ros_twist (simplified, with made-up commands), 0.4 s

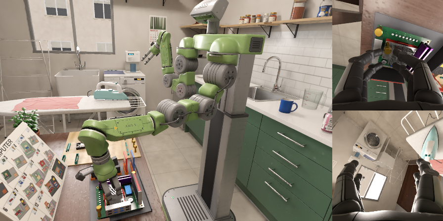R 222 -631 1237, 24 -75 -62, 74 56 -39, 126, tips 18 -74 147, 18 74 147, -18 74 147, -18 -74 147. L 582 374 845, -16 -6 -98, 29 -96 1, 22, tips 19 19 147, 18 -19 147, -18 -19 146, -18 19 146. Base. Camera 578 986 1381, -28 -90 -34, -96 29 4

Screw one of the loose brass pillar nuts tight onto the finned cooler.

right_twist: {linear: {x: 0.000, y: 0.000, z: 0.000}, angular: {x: 0.00, y: 0.00, z: 0.00}}
right_gripper: {position: 0.126}
right_thumb: {thumb_x: 0.000, thumb_y: 0.000, thumb_z: 0.000}
right_index: {index_x: 0.000, index_y: 0.000, index_z: 0.000}
right_middle: {middle_x: 0.000, middle_y: 0.000, middle_z: 0.000}
right_ring: {ring_x: 0.000, ring_y: 0.000, ring_z: 0.000}
left_twist: {linear: {x: 0.009, y: -0.015, z: -0.013}, angular: {x: 0.00, y: 0.01, z: 1.08}}
left_gripper: {position: 0.022}
left_thumb: {thumb_x: 0.000, thumb_y: 0.000, thumb_z: 0.000}
left_index: {index_x: 0.000, index_y: 0.000, index_z: 0.000}
left_middle: {middle_x: 0.000, middle_y: 0.000, middle_z: 0.000}
left_ring: {ring_x: 0.000, ring_y: 0.000, ring_z: 0.000}
cmd_vel: {linear: {x: 0.000, y: 0.000}, angular: {z: 0.000}}
